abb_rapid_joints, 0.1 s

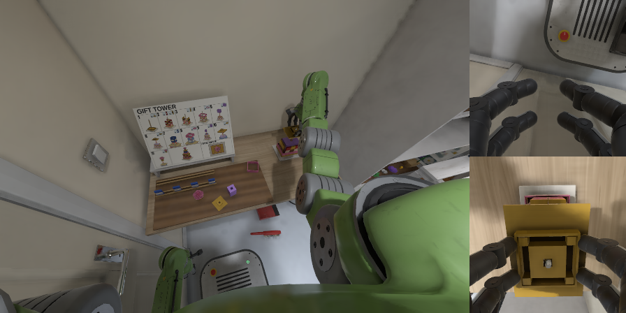R joints 28 50 28 25 133 129 106, 619 -480 1043, 0 0 -100, 100 0 0, 55, tips 18 -36 146, 18 36 147, -18 36 147, -18 -36 146. L joints -4 -34 -3 108 24 -85 40, 195 190 691, 0 0 -100, -98 -20 0, 21, tips 18 18 146, 18 -18 147, -18 -18 147, -18 18 147. Torso joints 783. Base. Head -14 53. Camera 104 -19 1621, 58 -14 -80, -24 -97 0
T_ROB_R: MoveAbsJ [27.6,50.2,27.9,24.9,133.3,129.4,105.6], vmax, fine, tool0;
T_ROB_R: g_MoveTo 55.4;
T_ROB_R: Set_thumb [18.4,-35.5,146.3];
T_ROB_R: Set_index [18.4,35.8,146.5];
T_ROB_R: Set_middle [-18.4,35.6,146.6];
T_ROB_R: Set_ring [-18.4,-35.8,146.3];
T_ROB_L: MoveAbsJ [-3.7,-33.8,-2.7,108.2,24.4,-84.8,39.7], vmax, fine, tool0;
T_ROB_L: g_MoveTo 20.5;
T_ROB_L: Set_thumb [18.4,18.4,146.4];
T_ROB_L: Set_index [18.4,-18.1,146.8];
T_ROB_L: Set_middle [-18.4,-18.1,146.8];
T_ROB_L: Set_ring [-18.4,18.0,146.6];
Set_torso [782.6];
Set_base [0.0,0.0,0.0];
Set_head [-13.9,53.3];

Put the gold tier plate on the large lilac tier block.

T_ROB_R: MoveAbsJ [27.5,50.1,26.5,24.9,134.9,126.8,107.3], vmax, fine, tool0;
T_ROB_R: g_MoveTo 40.4;
T_ROB_R: Set_thumb [18.4,-23.4,144.4];
T_ROB_R: Set_index [18.4,18.9,143.6];
T_ROB_R: Set_middle [-18.4,18.8,143.6];
T_ROB_R: Set_ring [-18.4,-19.6,143.3];
T_ROB_L: MoveAbsJ [-3.7,-33.7,-2.8,107.9,24.3,-84.6,39.6], vmax, fine, tool0;
T_ROB_L: g_MoveTo 20.7;
T_ROB_L: Set_thumb [18.4,18.3,146.4];
T_ROB_L: Set_index [18.4,-17.7,146.9];
T_ROB_L: Set_middle [-18.4,-17.7,146.9];
T_ROB_L: Set_ring [-18.4,17.7,146.9];
Set_torso [783.7];
Set_base [0.2,0.0,0.0];
